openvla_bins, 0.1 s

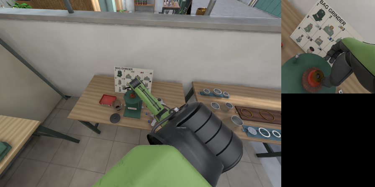R -63 -27 845, 0 60 80, -12 -79 60, 48, tips 12 13 124, 24 75 125, 7 75 125, -10 40 66. Base. Head -40 53. Camera 893, 0 -60 -80

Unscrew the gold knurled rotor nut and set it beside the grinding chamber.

121 127 130 128 125 124 103 128 128 128 128 128 128 128 128 128 128 128 128 128 128 128 128 128
